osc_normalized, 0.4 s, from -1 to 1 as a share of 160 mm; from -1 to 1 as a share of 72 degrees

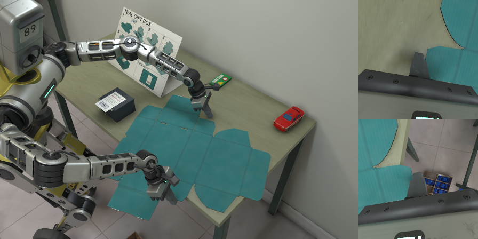R 617 -220 792, 43 -8 -90, -17 -99 0, 0. L 694 229 795, 44 -7 -90, -17 -99 -1, 0. Base. Camera 757 -821 1818, -13 69 -71, 98 18 -1

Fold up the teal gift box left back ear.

[0.003, 0.048, 0.079, 0.000, 0.000, 0.000, 0.99, -0.010, -0.046, 0.081, 0.001, -0.003, 0.002, 1.00, 0.000, 0.000, 0.000]
